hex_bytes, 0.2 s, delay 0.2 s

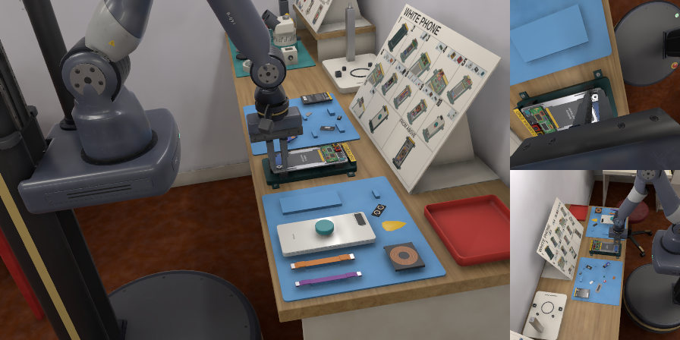R -11 552 891, 1 100 1, -99 1 -11, 14. Base. Camera 593, -6 53 84, 99 12 0

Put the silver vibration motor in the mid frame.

7F37FE7B4800800800C46800800800
